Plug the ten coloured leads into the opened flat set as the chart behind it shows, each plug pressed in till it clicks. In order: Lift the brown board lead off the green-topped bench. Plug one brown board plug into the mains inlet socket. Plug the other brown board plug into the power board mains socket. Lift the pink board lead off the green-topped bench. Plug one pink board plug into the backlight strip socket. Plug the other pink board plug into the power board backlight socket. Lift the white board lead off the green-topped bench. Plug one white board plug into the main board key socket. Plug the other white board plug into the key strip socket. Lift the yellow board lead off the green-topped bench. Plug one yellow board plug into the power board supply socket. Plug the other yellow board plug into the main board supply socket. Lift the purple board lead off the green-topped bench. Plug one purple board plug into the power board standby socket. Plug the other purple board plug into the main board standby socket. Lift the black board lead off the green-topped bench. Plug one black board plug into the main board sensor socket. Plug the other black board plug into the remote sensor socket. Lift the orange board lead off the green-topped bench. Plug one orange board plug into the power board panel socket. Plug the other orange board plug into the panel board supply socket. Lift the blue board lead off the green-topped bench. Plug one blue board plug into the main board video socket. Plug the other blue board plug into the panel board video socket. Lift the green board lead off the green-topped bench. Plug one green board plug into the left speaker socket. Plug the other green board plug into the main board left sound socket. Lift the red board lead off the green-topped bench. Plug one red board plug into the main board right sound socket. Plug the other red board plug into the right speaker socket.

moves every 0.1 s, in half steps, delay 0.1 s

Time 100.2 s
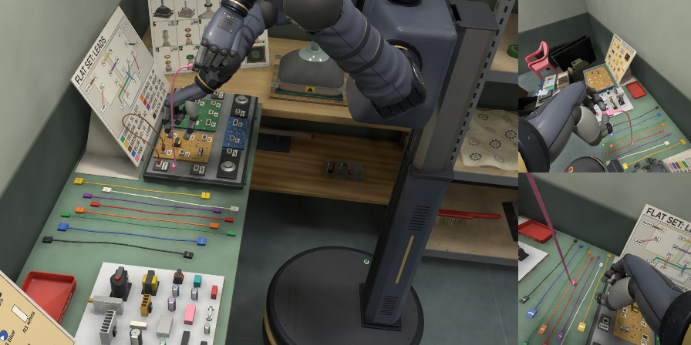C541 R463731555496594466401500510013t514527624i515566626m506544574r490541566l478539560e514690646 L476664525458591504509500600001t518466607i518443608m506455563r490457556l478458551e526602478

hold
hold
hold
hold
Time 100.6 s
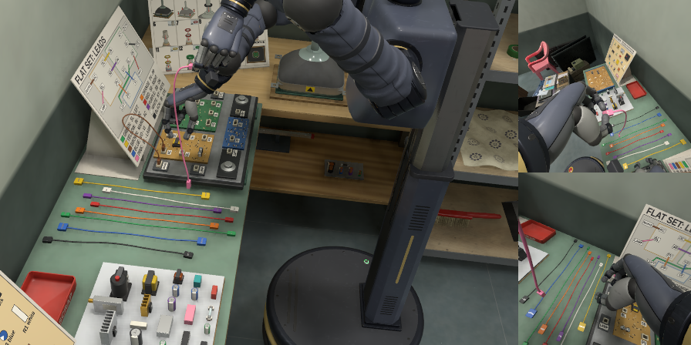C541 R463731555496594466401500510013t514527624i515566626m506544574r490541566l478539560e514690646 L476664525458591504509500600001t518466607i518443608m506455563r490457556l478458551e526602478

hold
hold
hold
hold
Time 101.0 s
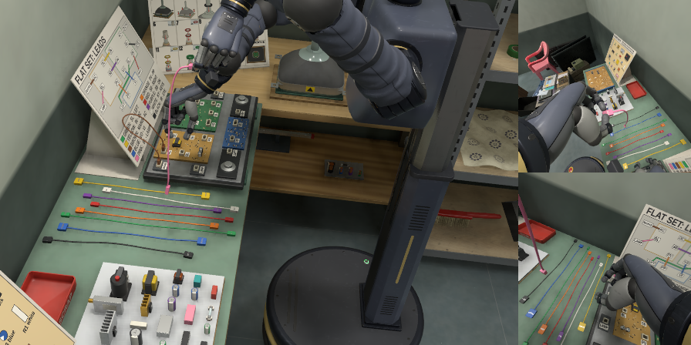C541 R463731555496594466401500510013t514527624i515566626m506544574r490541566l478539560e514690646 L476664525458591504509500600001t518466607i518443608m506455563r490457556l478458551e526602478

hold
hold
hold
hold
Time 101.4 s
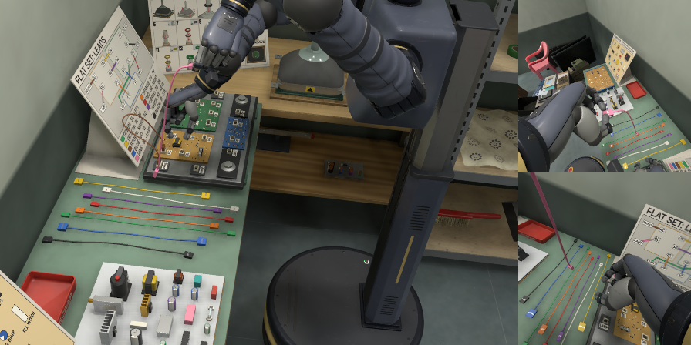C541 R463731555496594466401500510013t514527624i515566626m506544574r490541566l478539560e514690646 L476664525458591504509500600001t518466607i518443608m506455563r490457556l478458551e526602478

hold
hold
hold
hold
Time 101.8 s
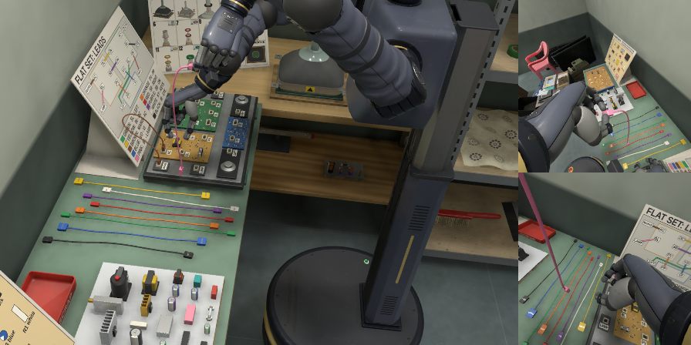C541 R463731555496594466401500510013t514527624i515566626m506544574r490541566l478539560e514690646 L476664525458591504509500600001t518466607i518443608m506455563r490457556l478458551e526602478

hold
hold
hold
hold
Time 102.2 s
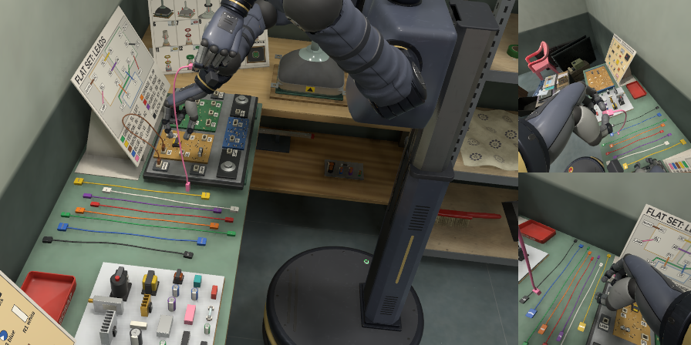C541 R463731555496594466401500510013t514527624i515566626m506544574r490541566l478539560e514690646 L476664525458591504509500600001t518466607i518443608m506455563r490457556l478458551e526602478

hold
hold
hold
hold
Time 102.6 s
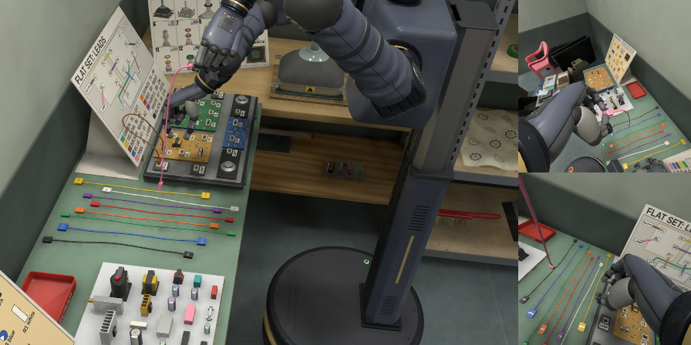C541 R463731555496594466401500510013t514527624i515566626m506544574r490541566l478539560e514690646 L476664525458591504509500600001t518466607i518443608m506455563r490457556l478458551e526602478

hold
hold
hold
hold
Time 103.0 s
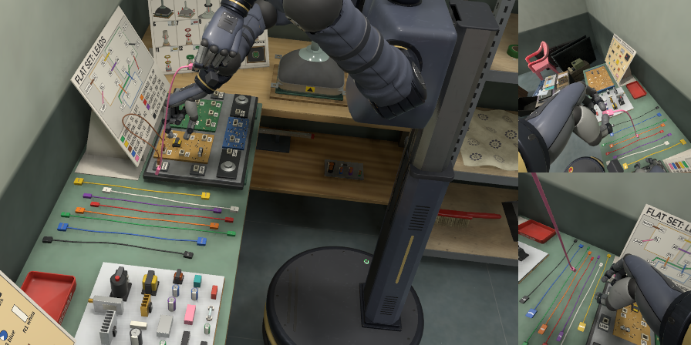C541 R463731555496594466401500510013t514527624i515566626m506544574r490541566l478539560e514690646 L476664525458591504509500600001t518466607i518443608m506455563r490457556l478458551e526602478

hold
hold
hold
hold
